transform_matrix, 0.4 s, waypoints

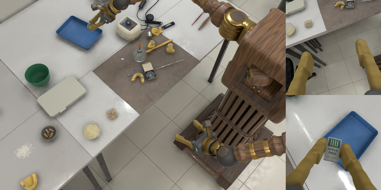R 380 -790 161, 54 -48 -69, -70 -72 -4, 25. L 491 -84 208, -11 -81 -57, -99 13 0, 80. Camera 912 74 1272, -34 -33 -88, -70 71 1
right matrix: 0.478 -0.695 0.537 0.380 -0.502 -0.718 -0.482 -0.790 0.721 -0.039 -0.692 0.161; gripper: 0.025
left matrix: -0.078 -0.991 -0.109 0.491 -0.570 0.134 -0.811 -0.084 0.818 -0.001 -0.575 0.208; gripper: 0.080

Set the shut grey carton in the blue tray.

right matrix: 0.355 -0.859 0.368 0.372 -0.606 -0.511 -0.610 -0.858 0.712 -0.007 -0.702 0.104; gripper: 0.022
left matrix: -0.076 -0.991 -0.109 0.491 -0.570 0.133 -0.811 -0.084 0.818 0.000 -0.575 0.208
